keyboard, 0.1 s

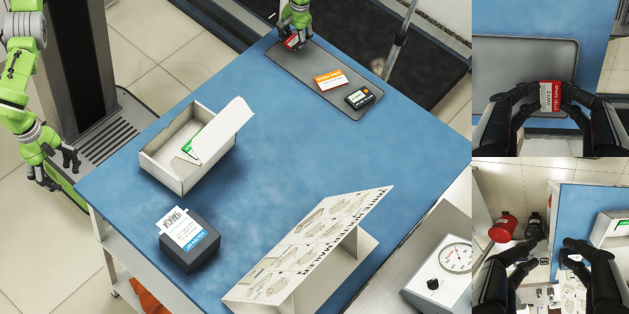R -328 1358 790, 32 94 -14, 61 -10 78, 40, tips 18 -28 146, 18 28 147, -18 28 147, -18 -28 147. L 286 1546 1432, 0 100 0, -75 0 67, 29, tips 19 22 146, 18 -23 146, -18 -22 146, -18 23 146. Base. Camera 1581, 6 84 53, 100 -7 0

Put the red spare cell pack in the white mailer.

L> r8 x15
